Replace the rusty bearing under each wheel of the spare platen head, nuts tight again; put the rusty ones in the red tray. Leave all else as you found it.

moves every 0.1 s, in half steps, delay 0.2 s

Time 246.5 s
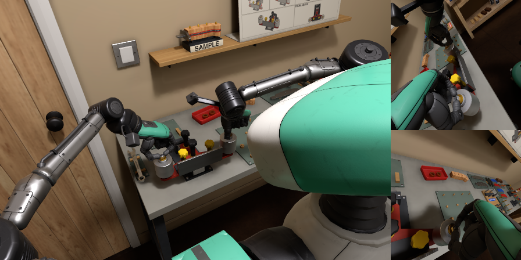C538 R519623399500600500534500594002t517534606i518558609m507544564r490541558l478541552e593565391 L468623376500600500415500447002t517466606i519442609m507456564r490459558l478460552e427579284

Rt500497501i500502500 Lt500503500i500498500
Rt499495500i499506499m500500503r500500502l501500502 Lt500504500i499494499m500500502r500501502l500500502
Rt499498500m500500506r500498503l500500502 Lt500502500i499494499m500500505r500500502l501501504
Rt500499500i500503499m500500506r499499505l501499505 Li499497499m500500506r500500502l500500503
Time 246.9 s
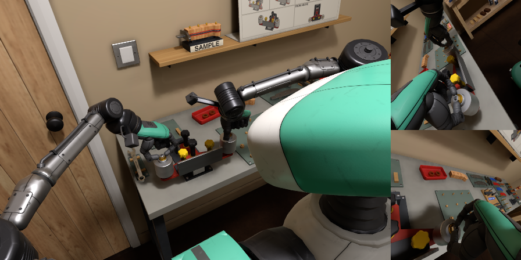C538 R519623399500600500534500594008t518530606i518562609m507543565r491541558l478541553e593565391 L467623376500600500415500447008t517470606i519438608m507456566r490459559l478460553e427579284

R500500500500488500500m499500506r499500504l500499504 L500498500500492500500i499500500m500500506r500500502l500500503
R500500500500448498500r499501503l500499504e544500500 L498498500500464500500r500500502
R502498500500410498500m500500503r500500502 L498500498498438500500r500500502
R502498500500396500500r500500502e601522497 L503498496498428500500m499500501r500500502l501500502
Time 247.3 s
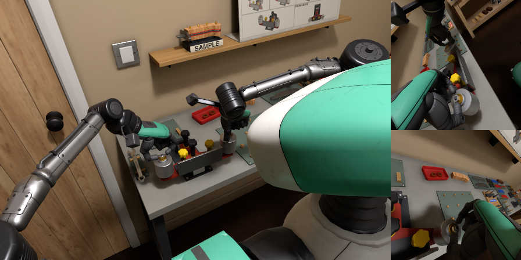C538 R519623399500600500526500597010t517529606i518565608m506543572r490540563l479540557e594565391 L467623376500600500418500442010t517471606i518435608m507457572r490459561l478460557e427579284

R502498500500392500500r500500502l501500501 L502498498500428500500r500500502
R502500502500392500500e597536487 L500498500500428500500r500500502
R499500504500394500500 L500502498500428500500r500500502l500501501
R497498504500398502500 L500500498500430500500
